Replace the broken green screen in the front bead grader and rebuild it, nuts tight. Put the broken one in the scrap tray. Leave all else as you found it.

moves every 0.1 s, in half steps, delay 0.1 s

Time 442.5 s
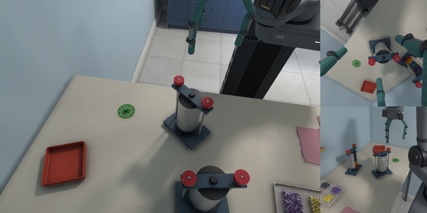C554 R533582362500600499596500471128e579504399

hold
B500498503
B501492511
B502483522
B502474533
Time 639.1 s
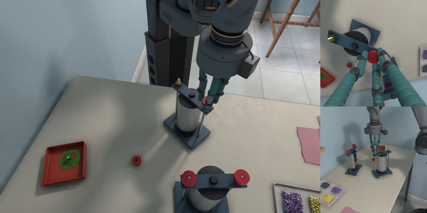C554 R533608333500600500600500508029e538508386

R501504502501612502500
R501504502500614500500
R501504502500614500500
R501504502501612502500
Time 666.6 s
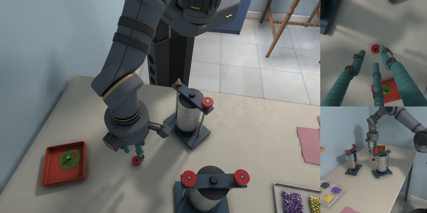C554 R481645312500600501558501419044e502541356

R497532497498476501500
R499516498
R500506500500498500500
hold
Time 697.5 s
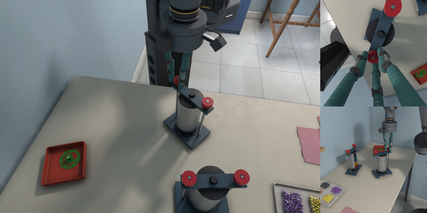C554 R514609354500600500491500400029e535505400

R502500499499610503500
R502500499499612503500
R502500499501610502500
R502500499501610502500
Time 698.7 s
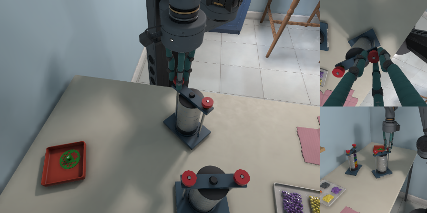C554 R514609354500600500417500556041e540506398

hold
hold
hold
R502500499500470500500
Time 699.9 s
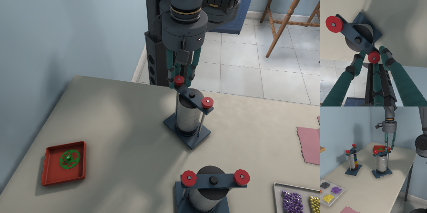C554 R514609354500600500434500424041e538505399

R500500500500390500500
R500500500499390498500
R501500502501390497500
R500500500502390499500e481496507
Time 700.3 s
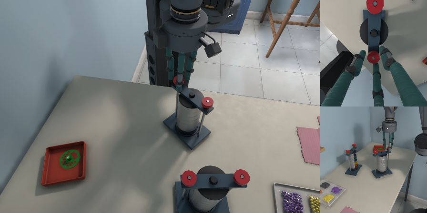C554 R514609354500600501522501402041e536505399

R499500498500390500500
R498500501499390498500
R501500502501390497500
R500500500502390499500
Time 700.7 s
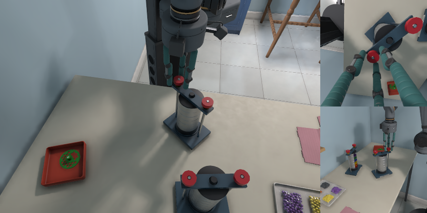C554 R514609354499600500587501451041e532504401

R499500498502390499500
R500500500501390497500
R501500502501390497500
R500500500500390500500
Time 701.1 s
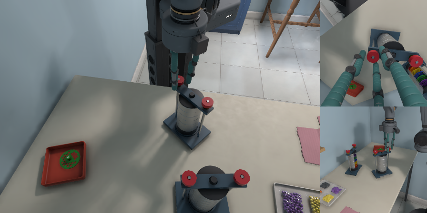C554 R514609354500600500598500522041e528504402

R500498500500390500500
R500498500502390499500
R498500501502390499500
R497500499501390497500
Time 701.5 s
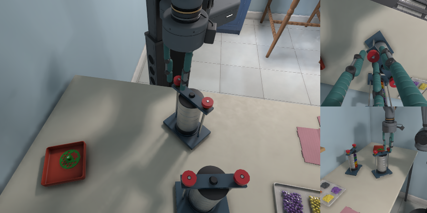C554 R514609354499600500550500587041e524504403

R500500500501390497500
R500500500500390500500
R500500500500392500500
R500500500502404499500
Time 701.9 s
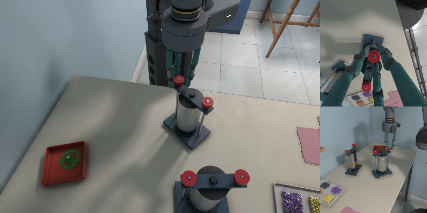C554 R514608354499600500470500595041e520504404

R500500500502424499500
R500500500499456498500
hold
hold
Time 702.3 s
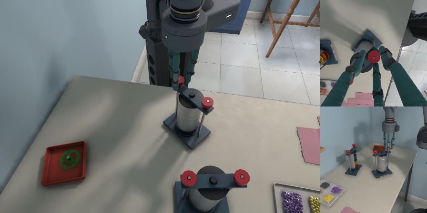C554 R514608354500600500437500578041e518504404

hold
R500500500500500500485
R500500500
hold
hold
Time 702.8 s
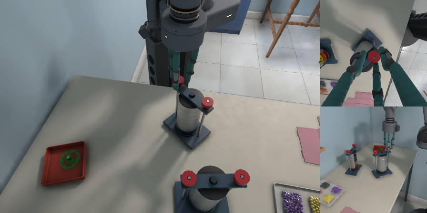C554 R514608354500600500437500578032e518504404

hold
R499500498
hold
R499504498
R499508498500506500500
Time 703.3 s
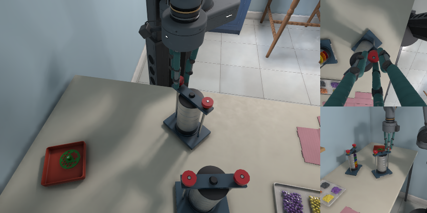C554 R514608354500600500438500578030e518504404

R499510498500530500500
R499510498500558500500
R499510498501584502500
R499510498501602502500
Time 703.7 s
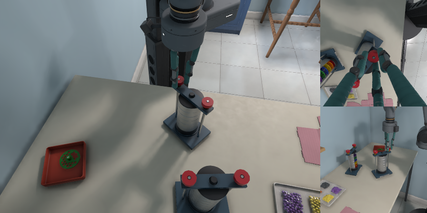C554 R514609354500600500472500596030e520504404

R499510498500610500500
R499510498500612500500
R499510498500612500500
R499510498498612501500
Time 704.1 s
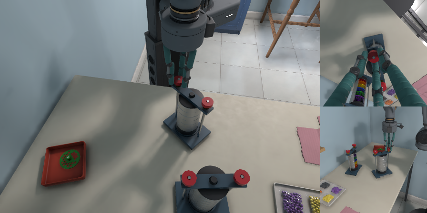C554 R514609354500600500552500586029e524504403

R501510497499612503500
R501510497500612500500
R501510497500612500500
R501510497500612500500
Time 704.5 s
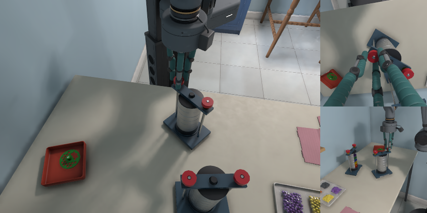C554 R514609354500600500600500510030e528504402

R501510497498614501500
R501510497498610501500
R501510497500594500500
R501510497500574500500
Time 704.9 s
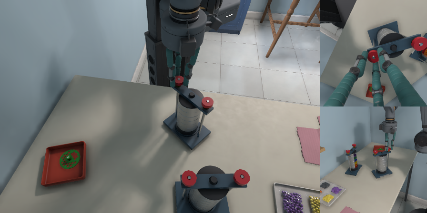C554 R514609354500600500584500445029e531504401

R501510497500544500500
hold
hold
R501510497500522500500
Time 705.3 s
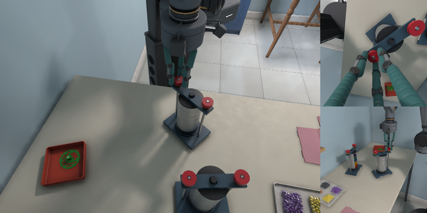C554 R514609354500600500572500431029e532504400

R501510497500546500500
R501510497499566503500
R501510497499576503500
R501510497500570500500
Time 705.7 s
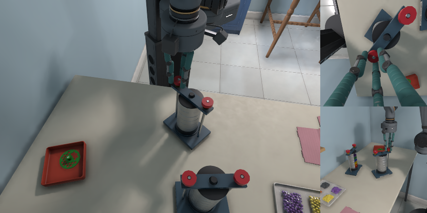C554 R514609354500600500530500405029e534504400

R501510497500556500500
R501510497500534500500
hold
hold
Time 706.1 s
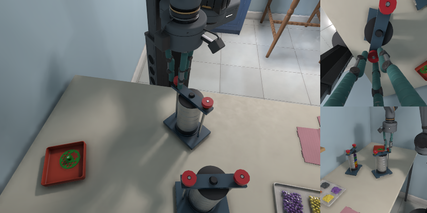C554 R514609354500600500511500401029e535505400

R501510497500522500500
R501510497500546500500
R501510497500568500500
R501510497500578500500
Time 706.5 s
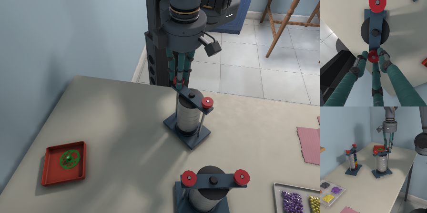C554 R514609354500600500481500402029e536505399

R501510497501572502500
R500510496501558502500
R500510496500534500500
hold
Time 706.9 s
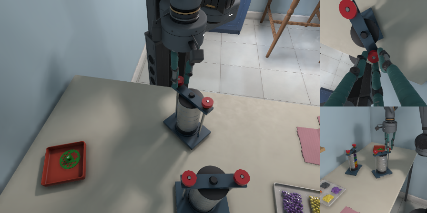C554 R514609354500600500444500417029e537505399

hold
R500510496500522500500
R500510496500546500500
R500512496500566500500
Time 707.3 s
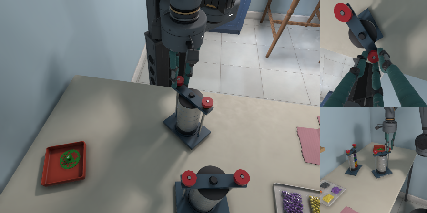C554 R514609354500600500431500428029e537505399

R500512496501578502500
R500512496501572502500
R500512496500556500500
R501512497500532500500
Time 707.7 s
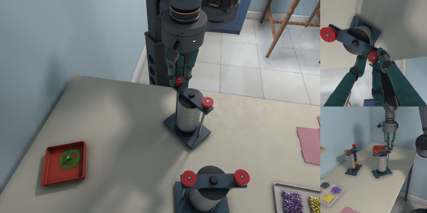C554 R514609354500600500404500472029e538506398

hold
hold
R501510497500524500500
R501512497500548500500
